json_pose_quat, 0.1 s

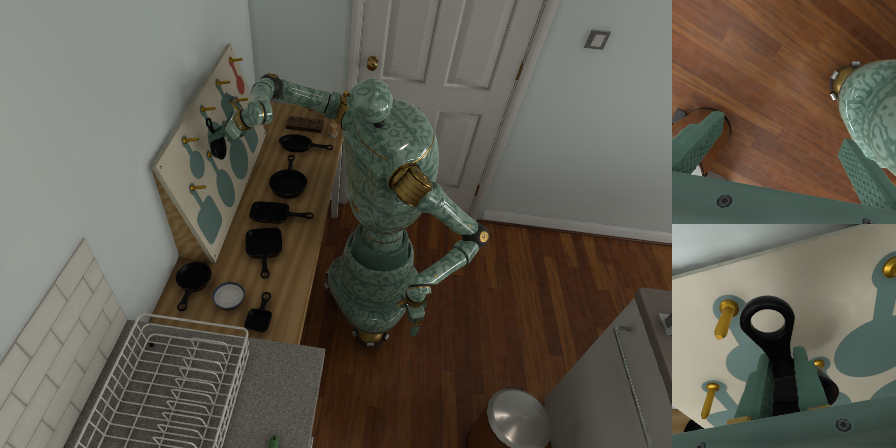R 620 -230 1193, 69 -47 -55, -57 -82 0, 19. L 159 457 696, 2 -1 -100, -24 -97 0, 110. Base. Camera 867 1153 2218, -32 -60 -73, -90 44 4
{"right": {"position": [0.620, -0.230, 1.193], "rotation": [0.139, 0.841, -0.263, 0.451], "gripper": 0.019}, "left": {"position": [0.159, 0.457, 0.696], "rotation": [0.002, 0.993, -0.121, 0.010], "gripper": 0.110}, "base": [0.000, 0.000, 0.000]}

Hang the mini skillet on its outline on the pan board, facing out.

{"right": {"position": [0.624, -0.223, 1.190], "rotation": [0.139, 0.841, -0.263, 0.452], "gripper": 0.000}}
